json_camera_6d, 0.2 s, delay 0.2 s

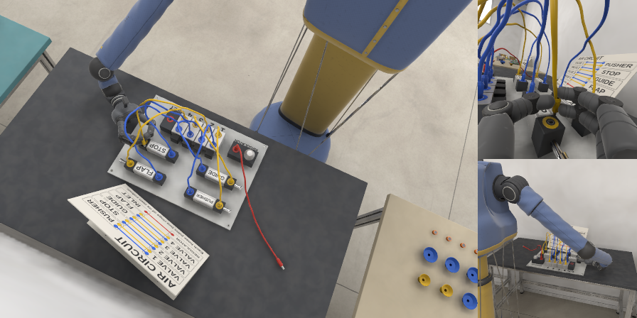R -359 -70 1221, 55 78 -29, -81 41 -43, 3, tips 0 -15 158, 15 8 162, -15 12 160. Base. Camera 1251, 10 -32 -94
{"arm": {"position": [-0.359, -0.070, 1.221], "rotation": [0.216, -0.467, -0.858, -0.805, 0.412, -0.427], "gripper": 0.003, "thumb": [0.000, -0.015, 0.158], "index": [0.015, 0.008, 0.162], "middle": [-0.015, 0.012, 0.160]}, "base": [0.000, 0.000, 0.000]}

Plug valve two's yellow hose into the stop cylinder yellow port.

{"arm": {"position": [-0.361, -0.069, 1.227], "rotation": [0.217, -0.466, -0.858, -0.805, 0.412, -0.427], "gripper": 0.000, "thumb": [0.000, -0.001, 0.149], "index": [0.015, -0.008, 0.152], "middle": [-0.015, -0.001, 0.153]}, "base": [0.000, 0.000, 0.000]}
